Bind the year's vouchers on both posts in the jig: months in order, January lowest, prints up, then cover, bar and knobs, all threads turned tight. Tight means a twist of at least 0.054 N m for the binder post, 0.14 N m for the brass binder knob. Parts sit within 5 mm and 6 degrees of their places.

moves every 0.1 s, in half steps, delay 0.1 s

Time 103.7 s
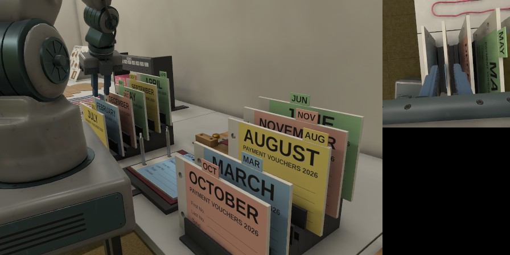C518 R429544478478593531581500558024e442422404

R500500498500500500500
hold
hold
R500504500
R502510500
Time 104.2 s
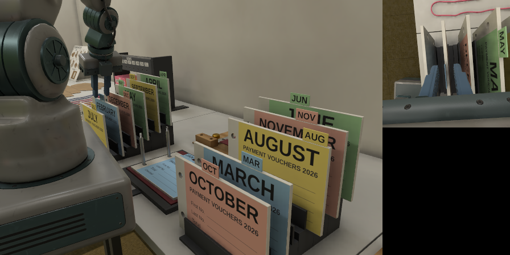C518 R429544478479593531582500558024e442422404

R502520500
R500528500
R500532500
R502532500498500500500
R502524500
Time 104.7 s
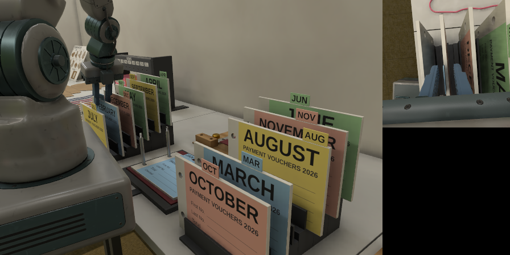C518 R429551478479593530582500558024e445424409

R500514500
R500506498
hold
hold
R500500500500500500476
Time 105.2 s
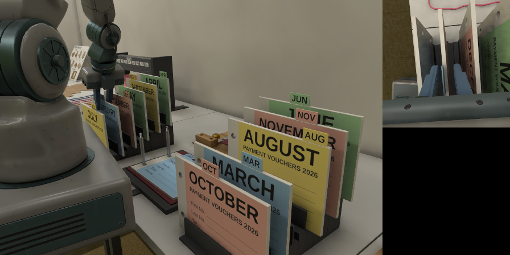C518 R429554478479593530582500558024e446426411

hold
hold
hold
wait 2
R500490500
R500476500
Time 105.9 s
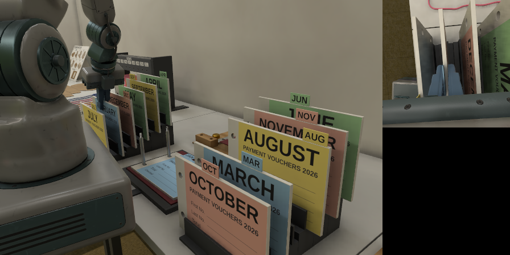C518 R430554478479593530582500558006e446426412

R500454498
R505436493
R513422482500500502500
R522414473497500504500
R529410464497500504500
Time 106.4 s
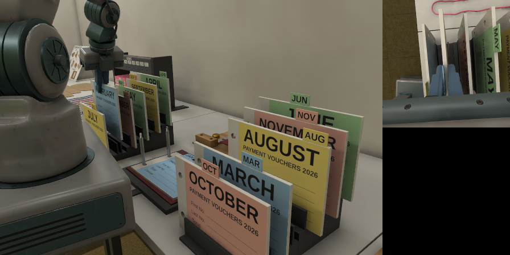C518 R431538475478593530582501558006e442420400

R532410458497500504500
R537416455495500505500
R540426455493502509500
R548450456488502514500
R556476457483500520500
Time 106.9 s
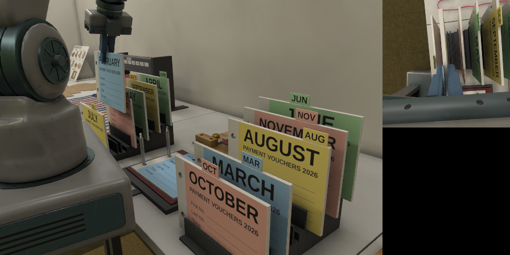C518 R441516464472593525582509557006e440414379

R562496458480500526500
R566508457478502529500
R567510455478502529500
R566510457478502529500
R566508457478502529500
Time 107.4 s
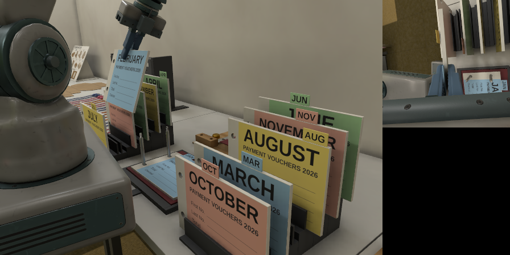C518 R458516452450586508576540551006e448415384

R568508457478500529500
R564512458478500529500
R559518464478502529500
R550532473478502529500
R541544479478502529500
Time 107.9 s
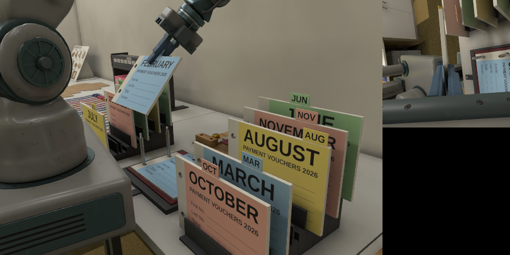C518 R475520441428569493562568539006e463423399

R536552485478502529500
R534554488478502529500
R532556488478500529500
R532556488478500529500
R534556490478502529500
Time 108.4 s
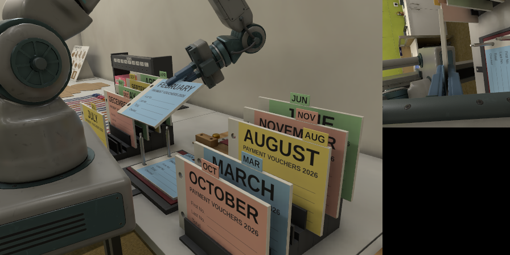C518 R485534438412544482540589521006e483443415

R534556490478502529500
R527554492480502526500
R519554495483502522500
R511550495488502516500e544572502
R504546499490500513500e537558495
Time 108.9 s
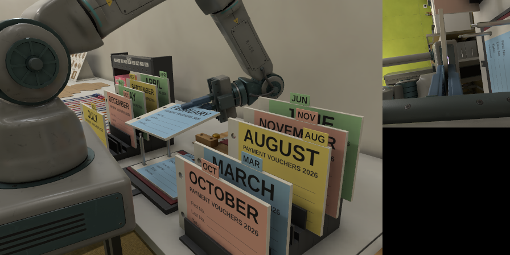C518 R492549436404518477518598503006e499468423

R500534498495500507500e525540495
R498522500495500503500e515524496
R500508500498500502500
hold
hold
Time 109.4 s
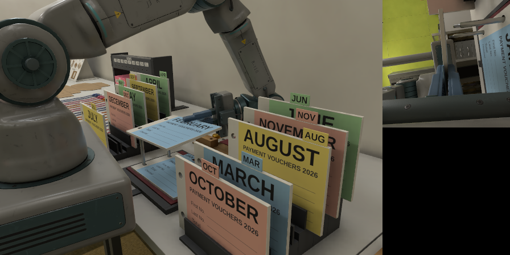C518 R493556435403512477512599499006e505478422

hold
R500502500
R500506500
R500514500
R500520500498500500500
R500526500
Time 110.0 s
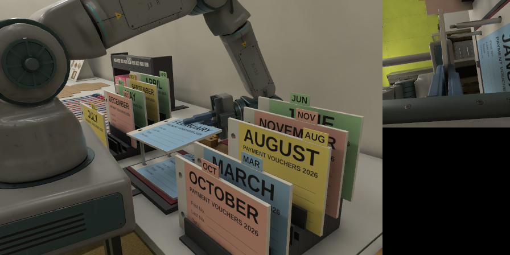C518 R492558436404512477513599499006e506479422

R498534500
R498542500
R500550500
R500550500
R500544498
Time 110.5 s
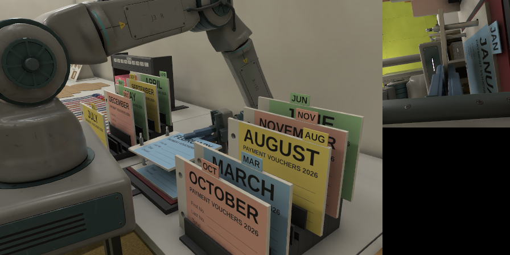C518 R492569436404512476513599499006e507488424

R500530498
R500516500500500500510
R500506500
hold
hold
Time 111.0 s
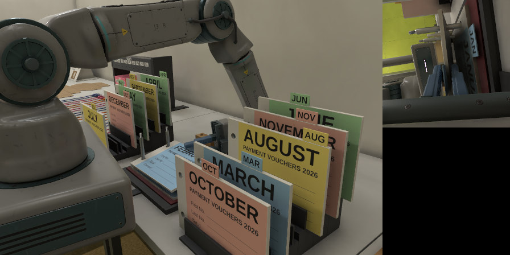C518 R493575436404512476513599499016e508494424

R500500500500500500533
hold
hold
hold
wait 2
R506494501500500500506
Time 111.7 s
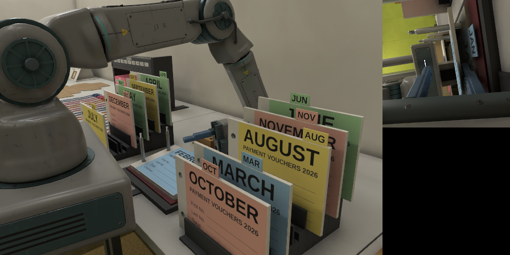C518 R493575436404512476513599499049e508495424

R514488502500500500532
R528482504
R545492508501500496489
R555480514505500493500
R543462512510500487460
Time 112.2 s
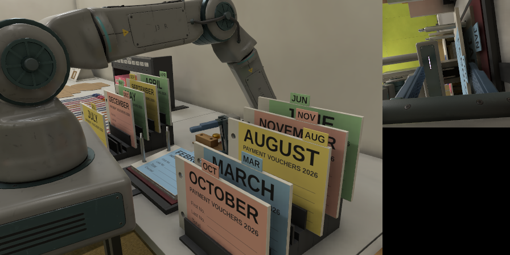C518 R499571437404512476512599499067e509495423

R527446508515502482460
R514438500519502478487
R500438486524502475500
R487444474526502473500
R483448465526502473500
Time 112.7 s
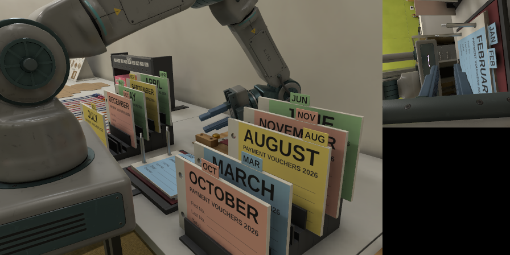C518 R504557437408534482531594516024e507476419

R479450461524502473500
R479452461524502473500
R479452461526502473500
R481452461526500475500
R481452459524500475500
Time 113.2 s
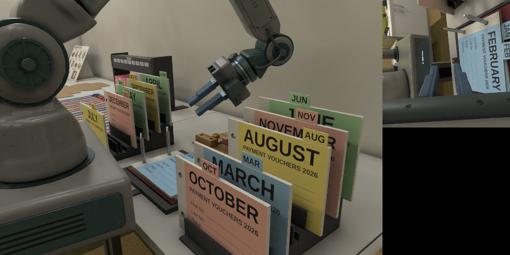C518 R498544426419559495553577536024e495445406

R484456455524502475500
R489460448524502475500
R503472432521502477500
R513484417521502479500
R521494408521502479500
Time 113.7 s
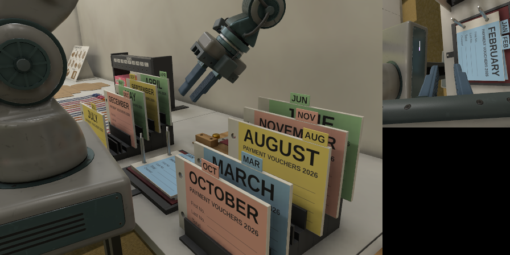C518 R496534411435575511569553549024e479426388

R523496402519500478500
R524496400519500478500
R524496400519502478500
R524496400519502480500
R525498405519500480500
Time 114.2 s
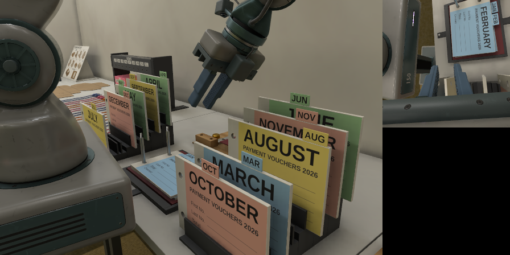C518 R502533384451583528578527556024e472419372

R526510415517500480500
R524522429517502482500
R523540449514502484500
R523550465510500487500
R517542480507500491500
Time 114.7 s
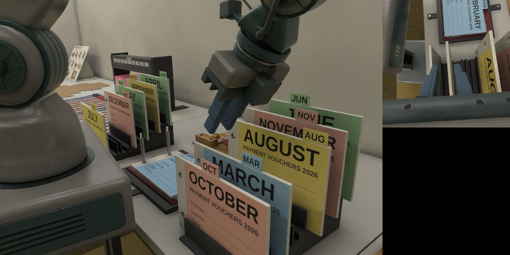C518 R509539365466584542582505558024e477421363

R510526489
R503512494
R500504498500500498500
hold
hold
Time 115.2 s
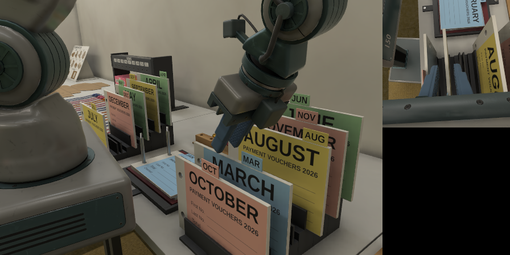C518 R511544363468584544582500558024e483424361

hold
hold
R502500502
hold
hold
hold
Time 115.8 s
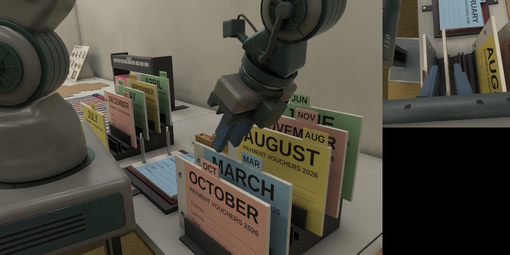C518 R511544363468584544582500558024e483424361

R500504500
R500510500
R500520500
R500530500
R500534500
R500532498
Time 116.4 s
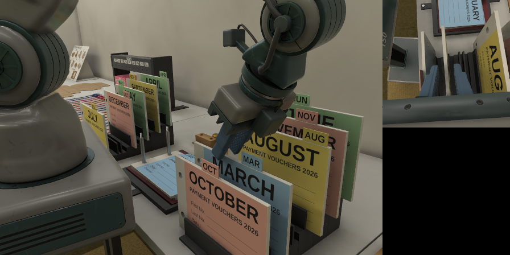C518 R511548363468584544582500558024e486426361

R500522498
R500514500
R500506500
hold
R500500500500500500476
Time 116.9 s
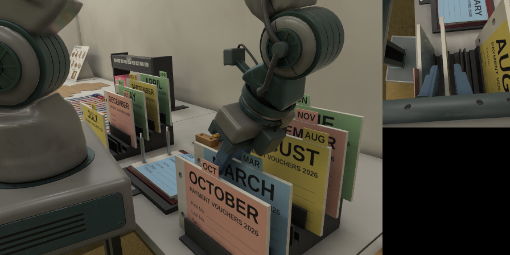C518 R511553363468584544582500558024e491429360

R500500500
hold
hold
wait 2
R500490500
R500476500
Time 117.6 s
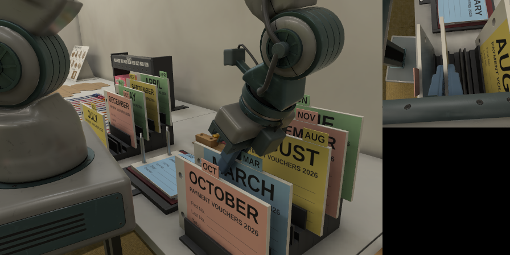C518 R511553363468584544582500558006e491429360

R498456502
R495438507
R489422519500500502500
R480414530497500504500
R474410539497500504500
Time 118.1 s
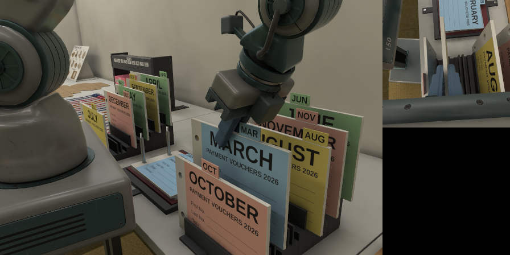C518 R510540365468584544582501558006e479422362

R469410546497500506500
R469416550497500508500
R473426553495500509500
R476452559490500515500
R479478566485502520500
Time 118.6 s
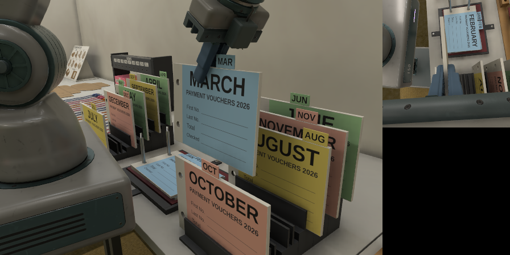C518 R502517377464584540582508557006e455414363

R482496574480502526500
R481506576480502530500
R483510578480502530500
R483510578478502529500
R483508578478500529500
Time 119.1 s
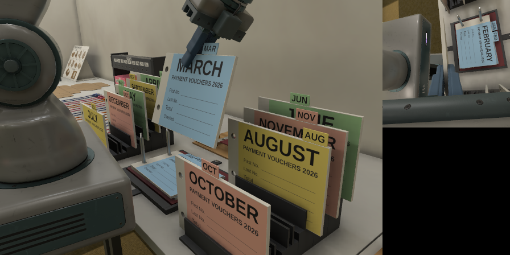C518 R497516397444579526577537552006e461415370

R483508576480500530500
R484512573478502529500
R487518567478502529500
R490530557478502527500
R496544546478502529500
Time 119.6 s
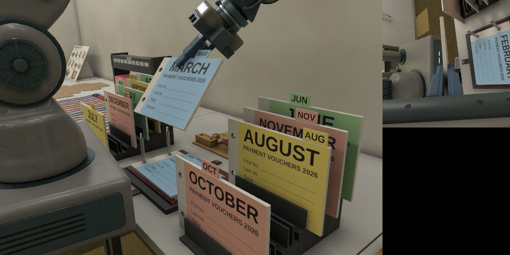C518 R492519417424565511563567540006e476423384

R499552540480502530500
R503556537478502529500
R501556534478502529500
R501556534478502529500
R503556535478502527500
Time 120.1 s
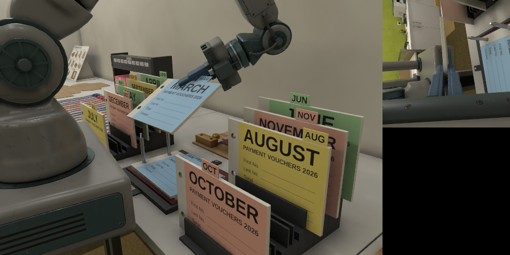C518 R492533428410543501542588523006e494441401

R503556535478502527500
R502554531480502526500
R501554522483502522500
R498550512488500516500
R497546504492500513500
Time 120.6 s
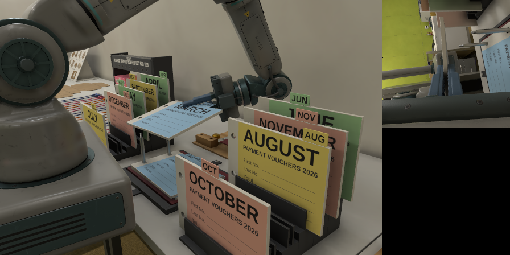C518 R493548437402519496519598504006e506465413

R500534500495500509500
R500522498495502505500
hold
R500502500
hold
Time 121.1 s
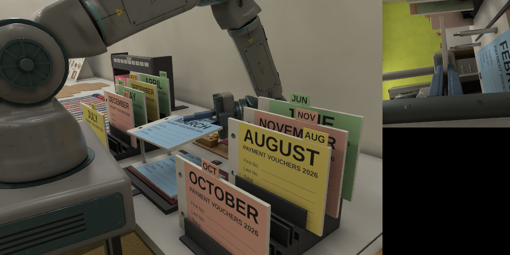C518 R492556437401512495512599499006e510476415

hold
R498502498
R498506498498498500500
R500512498
R500518498498500500500
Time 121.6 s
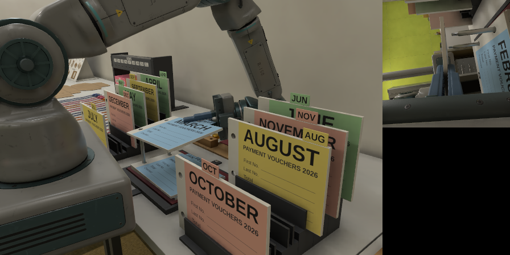C518 R492557437401512495512599499006e510476415

R498526498498500500500
R500534500
R500544500
R500552500
R500550500
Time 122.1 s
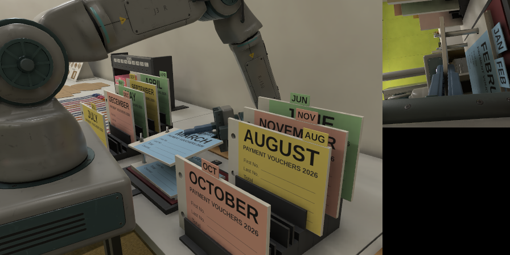C518 R492567437401512494513599498006e511483417

R500544500
R500530500
R498516500500500500511
hold
hold
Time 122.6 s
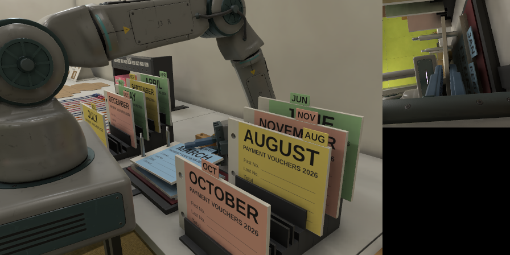C518 R492575437401513494513599498017e513492418

hold
R500498500500500500520
hold
hold
hold
R506496499500500500509
